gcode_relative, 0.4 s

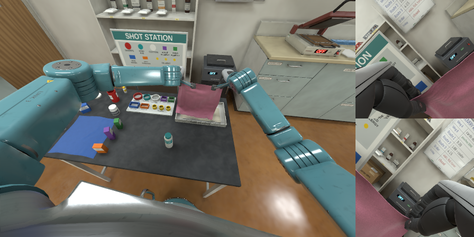R 689 -92 229, 37 3 -93, 92 8 37, 0, tips 14 42 125, 21 51 126, 4 49 125. L 669 126 228, 37 3 -93, -92 -8 -37, 0, tips 16 -39 125, 22 -50 126, 4 -46 125. Base. Camera 125 17 609, 61 14 -78, 22 -98 0

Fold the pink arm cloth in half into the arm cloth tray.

T1 G91 G1 X10.5 Y-25.6 Z-4.9 A0.1 B-0.7 C0.0 S0.0
T2 G91 G1 X11.0 Y-25.2 Z-4.7 A0.1 B-0.4 C-0.1 S0.4
